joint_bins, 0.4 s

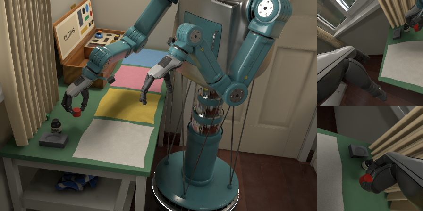R joints 36 12 -34 79 1 -70 35, 584 -165 793, 0 -7 -100, 100 -8 1, 24, tips 15 26 124, 21 65 125, 4 66 125. L joints 21 -3 -23 130 -12 -110 17, 431 116 949, 0 0 -100, -100 0 0, 96, tips 15 12 123, 21 -106 124, 4 -106 125. Torso joints 319. Base. Camera 1072 846 1493, -57 -64 -52, -77 63 7

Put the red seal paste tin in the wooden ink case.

129 140 136 173 135 82 130 23 127 132 127 128 127 127 128 127 128 129 128 128 128 128 127 128 255 128 128 128 128 128 128 128 128 128 127 128 128 128
